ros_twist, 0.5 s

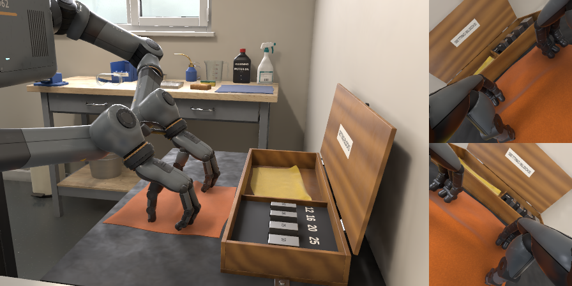R 497 -140 8, 3 0 -100, 100 -3 3, 53, tips 16 -2 123, 25 67 125, 6 69 124, -14 62 121. L 514 42 8, 2 0 -100, -98 19 -2, 53, tips 16 0 123, 26 -69 124, 6 -70 124, -14 -63 121. Base. Camera 652 -824 368, -10 96 -27, 99 11 1

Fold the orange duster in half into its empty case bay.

right_twist: {linear: {x: 0.014, y: -0.001, z: 0.001}, angular: {x: 0.00, y: 0.00, z: 0.00}}
right_gripper: {position: 0.042}
right_thumb: {thumb_x: 0.000, thumb_y: 0.000, thumb_z: 0.000}
right_index: {index_x: -0.003, index_y: -0.016, index_z: -0.001}
right_middle: {middle_x: 0.000, middle_y: -0.014, middle_z: 0.000}
right_ring: {ring_x: 0.002, ring_y: -0.018, ring_z: 0.000}
left_twist: {linear: {x: 0.015, y: -0.002, z: 0.002}, angular: {x: 0.00, y: 0.00, z: 0.00}}
left_gripper: {position: 0.042}
left_thumb: {thumb_x: 0.000, thumb_y: 0.000, thumb_z: 0.000}
left_index: {index_x: -0.001, index_y: 0.013, index_z: 0.000}
left_middle: {middle_x: 0.000, middle_y: 0.013, middle_z: -0.001}
left_ring: {ring_x: 0.001, ring_y: 0.015, ring_z: 0.000}
cmd_vel: {linear: {x: 0.000, y: 0.000}, angular: {z: 0.000}}
